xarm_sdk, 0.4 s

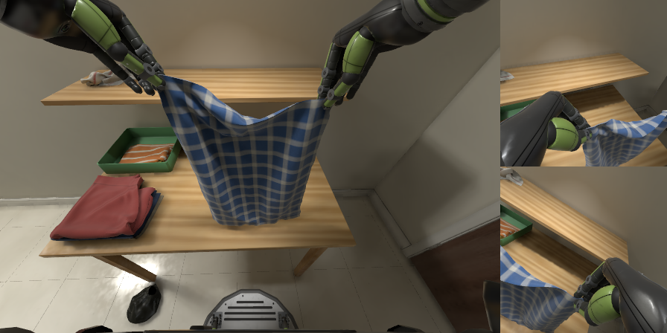R 391 -132 480, 4 18 -98, 100 6 5, 0, tips 16 34 124, 22 47 124, 4 45 125, -12 47 122, -28 49 109. L 376 140 517, 3 -57 -82, -100 -4 -1, 0, tips 15 -42 124, 17 -51 126, 4 -46 125, -13 -47 122, -27 -49 110. Base. Head 0 46. Camera 102 0 606, 70 0 -72, 0 -100 0
right.set_servo_cartesian([391.4, -132.4, 480.3, 176.9, -10.4, 94.1])
right.set_gripper_position(0)
right.move_thumb(15.5, 34.2, 123.7)
right.move_index(21.5, 46.7, 124.4)
right.move_middle(4.2, 45.5, 124.9)
right.move_ring(-12.3, 46.9, 121.6)
right.move_little(-28.0, 48.8, 109.5)
left.set_servo_cartesian([375.9, 140.0, 516.9, -179.6, -34.9, -88.1])
left.set_gripper_position(0)
left.move_thumb(14.8, -41.6, 124.5)
left.move_index(17.0, -51.4, 125.7)
left.move_middle(4.4, -45.5, 124.6)
left.move_ring(-12.6, -47.1, 121.8)
left.move_little(-27.2, -49.4, 109.5)
base.move(0.0, 0.0, 0.0)
head.move(-0.1, 45.8)

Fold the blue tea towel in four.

right.set_servo_cartesian([373.7, -136.0, 479.2, 177.4, -10.2, 92.5])
right.move_thumb(17.3, 56.5, 114.4)
right.move_index(18.8, 34.4, 118.3)
right.move_middle(4.9, 39.6, 121.6)
right.move_ring(-12.0, 46.5, 121.4)
right.move_little(-27.7, 49.5, 109.4)
left.set_servo_cartesian([364.8, 144.4, 515.6, -179.0, -23.0, -89.4])
left.move_thumb(17.8, -65.4, 113.9)
left.move_index(19.5, -36.6, 120.3)
left.move_middle(4.7, -39.8, 122.1)
left.move_ring(-12.6, -47.6, 121.6)
left.move_little(-27.1, -50.2, 109.5)
base.move(-0.2, 0.0, 0.0)
